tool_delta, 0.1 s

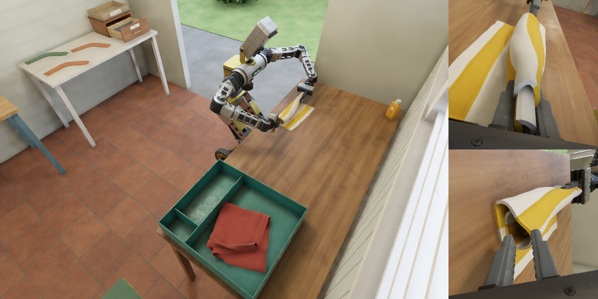R 287 1121 1245, 53 47 70, 24 -88 41, 20. L 470 1137 1478, -57 33 -76, -80 0 60, 16. Base. Camera 1180, -4 74 67, 100 5 0

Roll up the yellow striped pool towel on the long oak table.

R500498484502500494500 L500500500500500500496 B500500500
